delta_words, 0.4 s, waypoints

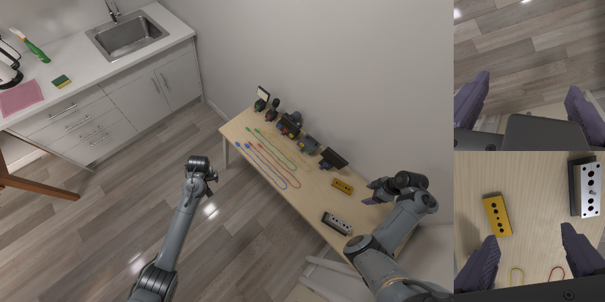R 653 824 174, 0 100 0, -56 0 -83, 74. L -100 794 225, 0 100 0, 98 0 22, 94. Base. Camera 1038, 0 90 43, 100 0 0

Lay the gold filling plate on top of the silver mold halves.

R right 33 away 78 tipaway 0 B500500500
